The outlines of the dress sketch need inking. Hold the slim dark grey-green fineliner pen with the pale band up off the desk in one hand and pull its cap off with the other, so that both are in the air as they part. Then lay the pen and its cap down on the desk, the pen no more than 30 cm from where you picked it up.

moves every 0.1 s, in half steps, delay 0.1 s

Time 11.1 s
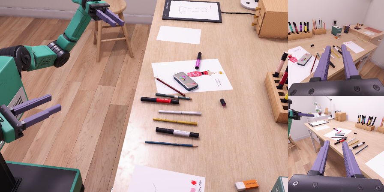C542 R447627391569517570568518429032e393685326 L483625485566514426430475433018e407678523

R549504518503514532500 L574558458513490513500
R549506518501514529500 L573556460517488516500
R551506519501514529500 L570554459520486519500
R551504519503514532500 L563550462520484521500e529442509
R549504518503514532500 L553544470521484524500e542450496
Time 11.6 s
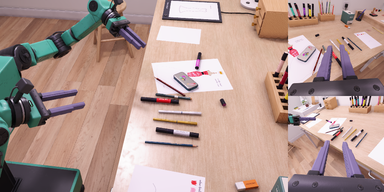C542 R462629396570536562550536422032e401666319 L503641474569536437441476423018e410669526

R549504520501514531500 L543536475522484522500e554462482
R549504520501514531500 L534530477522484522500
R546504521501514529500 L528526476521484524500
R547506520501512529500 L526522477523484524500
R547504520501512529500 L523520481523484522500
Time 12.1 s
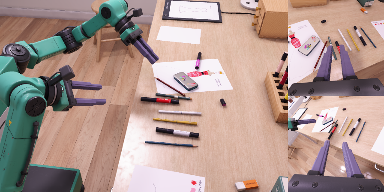C542 R475630401564556554527549417032e416654328 L514651467565562456458481411018e424660520

R547504520503514532500 L521522480523484522500
R546504521501514531500 L521524480522484522500
R544504521501514529500 L523526481522484522500
R544502521501514529500 L523536481522486522500
R545502519501514529500 L527548482520488519500
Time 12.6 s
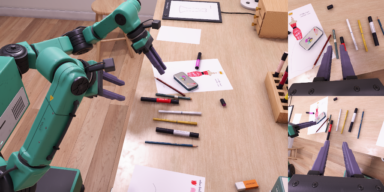C542 R489632407550572547501554416032e426644341 L521658462554582480474494404018e438652506

R541502518502512525500 L526554486514490512500
R533502516501510521500 L523552491
R520500511501508513500 L513538497
R507498506501504504500
L498500500
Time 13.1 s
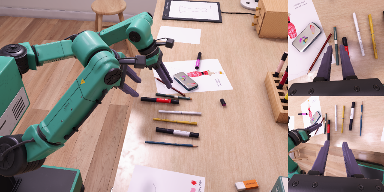C542 R498633411539581544482553417032e431634355 L527671459548587490480500402018e443652498

hold
hold
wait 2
R496498499 L496496499
hold
R496498499
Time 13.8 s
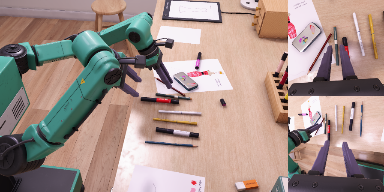C542 R498633411539581544483554417032e431634355 L527671459549587490480500402018e443652498

hold
hold
L513522497
L526548494
L529552493
L524544495
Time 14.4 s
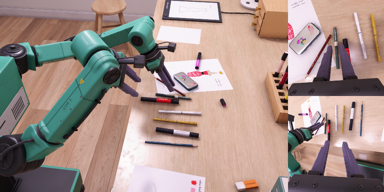C542 R498633411539581544483554417032e431634355 L530676459549587490480500402018e443653497

L517532496
L511524498
L505512497
L500502498
hold
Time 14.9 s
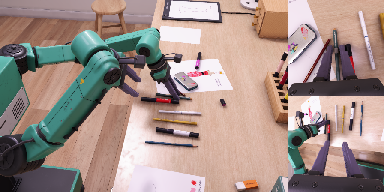C542 R498633411539581544483554417032e431634355 L535685458549587490480500402018e444656494

hold
L498498500500500500482
hold
hold
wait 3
R498500500 L496480499
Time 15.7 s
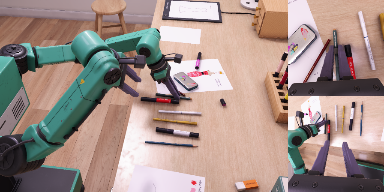C542 R498633411539581544483554417032e431634355 L535685458549587490480500402009e444656494

R501506502 L492448498
R502512507 L488430483493498504500
R504516509 L483434459479494509500
R510522511 L482450440472490514500
R513528515 L483468432470490515500
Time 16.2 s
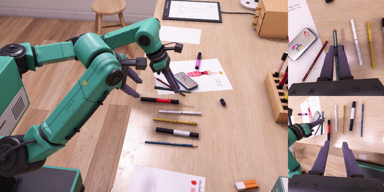C542 R499635412539581544483554417032e431635355 L533672454546588485482492402009e446650491

R514532518 L486478431468490515500
R514532518 L486482431468490515500
R512530517 L485484433468490515500
R511528515 L485484435470490513500
R509524513 L487486441472492512500
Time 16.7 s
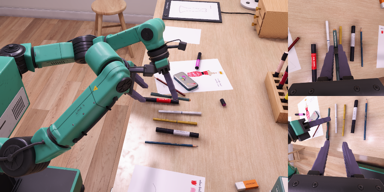C542 R503644417539581544483554417032e432639358 L529666435535586463495462408009e448646482

R510520511 L489488452477494511500
R506514508 L491492469484496506500
L495496486
hold
L498498500500500500500
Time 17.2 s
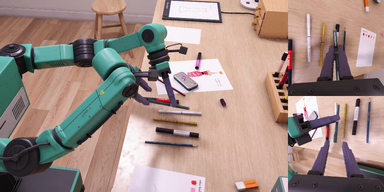C542 R506649419539581544483554417032e433641359 L527664425531581450503446416009e448647479

hold
hold
R509520513
R519540523
R521544526 L498498501
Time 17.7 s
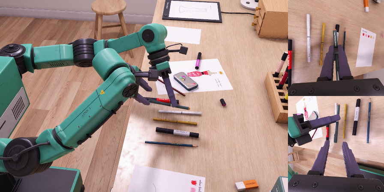C542 R507651420539581544483554417032e433642360 L527664424531581450503446416009e448647478

R518538521
R512528517
R509522513
R504512507
hold
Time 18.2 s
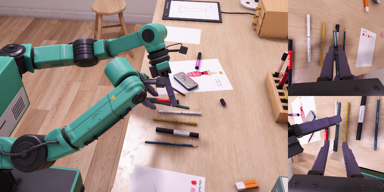C542 R512660426539581544483554417032e434645364 L527664425531581450503446416009e448647478

hold
hold
hold
R498498500500500500468
hold
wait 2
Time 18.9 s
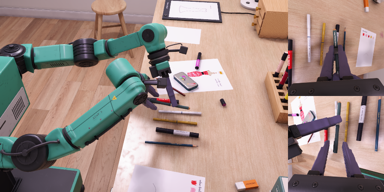C542 R512661426539581544483553417025e434645365 L527664425531581450503446416009e448647478

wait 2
R496498499
R490496500
R484496500
R475494502
R467492502
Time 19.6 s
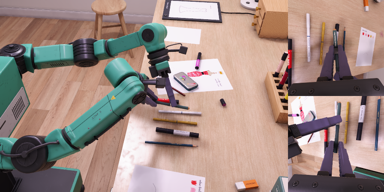C542 R511661426540581544482554417011e434645363 L527664424530581450503446416009e448647478

R465492500
R467494500
R467494502
R470494503
R482496500
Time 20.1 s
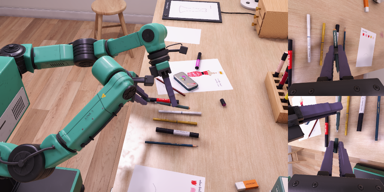C542 R503659427539581544483554417011e434648359 L527664425531581450503446416009e448647478

hold
hold
R498498501
R496498499498500500500 L497498503502500499500
R496504493491496496500 L499502520510502494500
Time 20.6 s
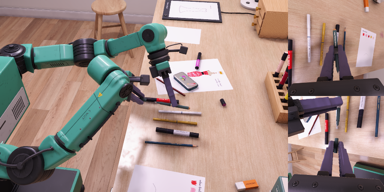C542 R501659427539581544482554417011e433648358 L527664425531581450503446416009e448647478

R496510485482490491500 L503504540519506490500
R495514480474488490500 L505506555525508490500
R495516478469486491500e499496504 L506506559528510488500
R495516476469486491500 L508508562530510487500
R495518476469486491500 L508508562530508485500
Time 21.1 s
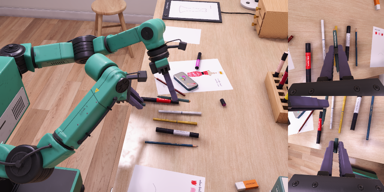C542 R500662423541585532493538408011e433647357 L529665436535586462494462408009e448646482

R495518476470486489500 L508508562528508484500
R495522476472486489500 L508512562528508486500e497512522
R497528477472488489500 L510524560530508489500
R499538479474488490500 L510534554528508488500
R502548484479490493500 L510542535519506490500
